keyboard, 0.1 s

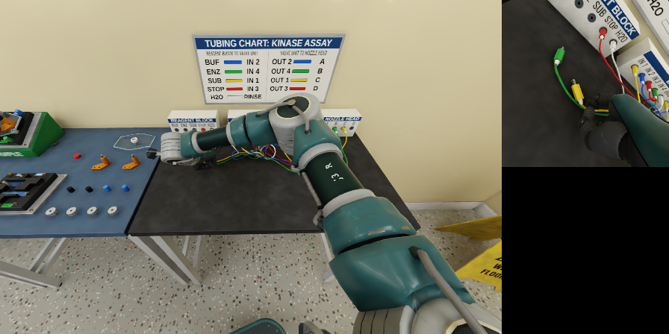R -169 524 465, 16 98 -9, 15 7 99, 0, tips 33 78 94, 28 110 121, 5 40 64, -10 37 59, -22 37 54. Base. Head -20 46. Camera 540, 0 72 69, 100 0 0

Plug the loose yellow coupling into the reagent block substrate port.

> index 1 1 1
